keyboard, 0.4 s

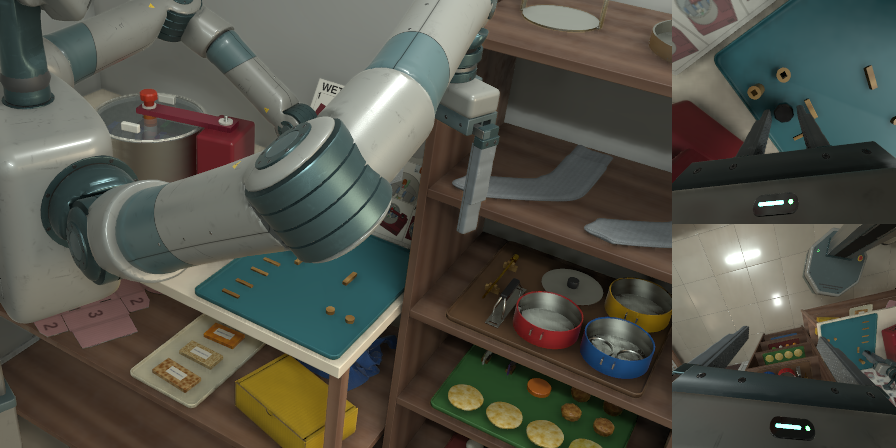R 154 516 899, 0 100 0, -60 0 80, 128. L -31 971 1497, -1 100 0, 59 0 -80, 48. Base. Camera 1012, 4 53 85, 100 -7 0

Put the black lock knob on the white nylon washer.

L> f5
